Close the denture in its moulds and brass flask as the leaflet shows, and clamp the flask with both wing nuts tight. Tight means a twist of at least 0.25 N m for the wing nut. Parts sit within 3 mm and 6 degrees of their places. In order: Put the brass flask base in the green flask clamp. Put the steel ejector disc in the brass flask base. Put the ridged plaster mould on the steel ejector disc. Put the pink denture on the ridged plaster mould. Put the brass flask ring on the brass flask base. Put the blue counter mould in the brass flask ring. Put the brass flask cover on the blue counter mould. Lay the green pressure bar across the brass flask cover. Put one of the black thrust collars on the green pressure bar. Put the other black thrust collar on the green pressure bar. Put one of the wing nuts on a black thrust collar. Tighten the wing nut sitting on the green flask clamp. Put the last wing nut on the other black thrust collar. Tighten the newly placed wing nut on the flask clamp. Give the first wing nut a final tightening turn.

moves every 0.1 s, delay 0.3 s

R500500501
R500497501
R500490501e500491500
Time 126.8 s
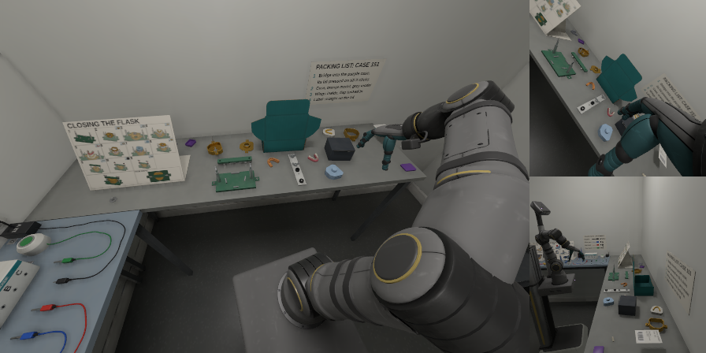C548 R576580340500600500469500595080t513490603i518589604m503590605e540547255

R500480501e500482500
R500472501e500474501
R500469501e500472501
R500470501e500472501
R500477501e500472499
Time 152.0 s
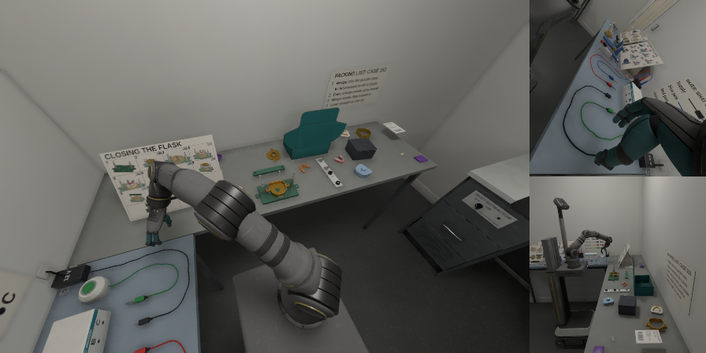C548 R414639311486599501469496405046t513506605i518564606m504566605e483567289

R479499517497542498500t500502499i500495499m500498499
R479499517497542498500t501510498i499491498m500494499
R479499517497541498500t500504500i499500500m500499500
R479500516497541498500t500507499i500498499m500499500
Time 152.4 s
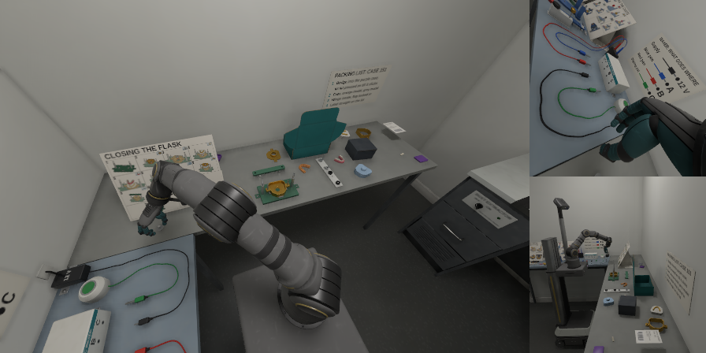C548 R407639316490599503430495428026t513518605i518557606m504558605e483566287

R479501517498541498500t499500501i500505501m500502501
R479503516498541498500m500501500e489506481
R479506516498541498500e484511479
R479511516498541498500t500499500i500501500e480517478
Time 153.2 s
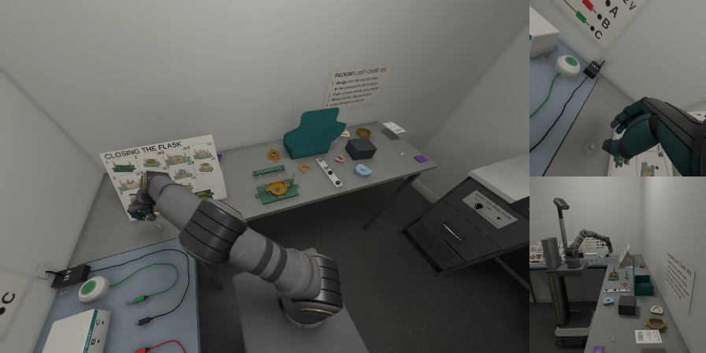C548 R394641326498600502401498512020t513523605i517556605m504556605e476570277

R494540505500512499500
R499527502
hold
R501505500
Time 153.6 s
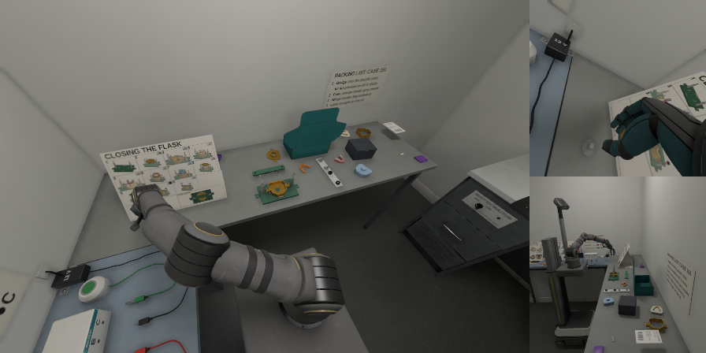C548 R389653331500600500410500544021t512523604i517556605m504556605e469581274

hold
hold
hold
R502508502500499501500
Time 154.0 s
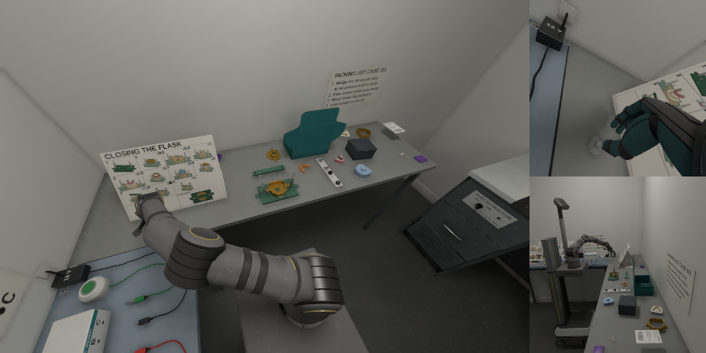C548 R388659331500600500412500547021t512523604i517556605m504556605e468583274

R504516504
R505523505
R504525504
R502523502
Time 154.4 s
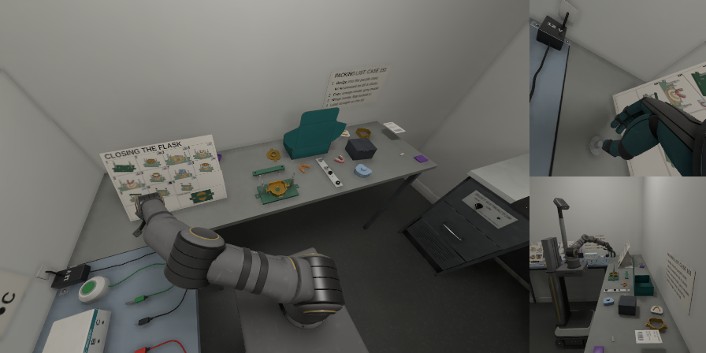C548 R388661331500600500411500546021t512523604i517556605m504556605e468583275

R501519501
R501512500
hold
hold
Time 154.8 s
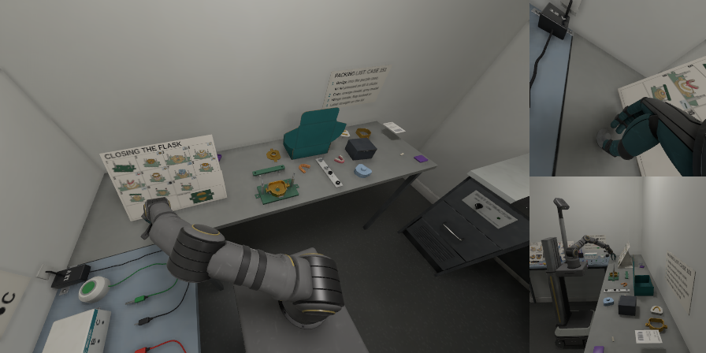C548 R389668332500600500411500546021t512523604i517556605m504556605e468586277

R501500501
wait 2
Rt500505500i500495500m500495500
hold
Rt500505500i500495500m500495500
